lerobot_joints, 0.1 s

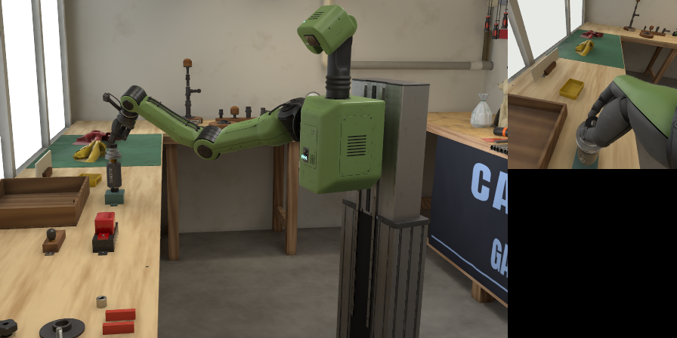R joints 53 53 65 -94 83, 529 -692 209, 42 -16 -90, -36 -93 0, 10, tips 20 29 124, 17 63 125, 7 45 63, -10 43 55. Torso joints 659. Base. Camera 840 1278 565, -39 -90 -22, -92 39 1
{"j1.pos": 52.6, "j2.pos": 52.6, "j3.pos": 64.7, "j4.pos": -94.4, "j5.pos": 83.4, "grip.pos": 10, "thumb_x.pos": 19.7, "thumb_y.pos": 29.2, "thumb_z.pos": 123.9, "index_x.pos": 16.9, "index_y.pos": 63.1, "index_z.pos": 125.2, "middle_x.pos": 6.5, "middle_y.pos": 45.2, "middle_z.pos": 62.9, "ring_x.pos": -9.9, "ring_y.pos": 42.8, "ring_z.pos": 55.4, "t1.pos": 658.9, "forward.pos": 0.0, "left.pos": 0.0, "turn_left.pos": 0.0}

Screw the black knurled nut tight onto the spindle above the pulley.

{"j1.pos": 52.2, "j2.pos": 52.9, "j3.pos": 65.4, "j4.pos": -95.3, "j5.pos": 83.2, "grip.pos": 0, "thumb_x.pos": 19.1, "thumb_y.pos": 37.7, "thumb_z.pos": 121.3, "index_x.pos": 17.4, "index_y.pos": 53.6, "index_z.pos": 122.2, "middle_x.pos": 6.6, "middle_y.pos": 44.4, "middle_z.pos": 63.4, "ring_x.pos": -9.9, "ring_y.pos": 42.5, "ring_z.pos": 55.6, "t1.pos": 658.8, "forward.pos": -0.2, "left.pos": 0.0, "turn_left.pos": 0.0}
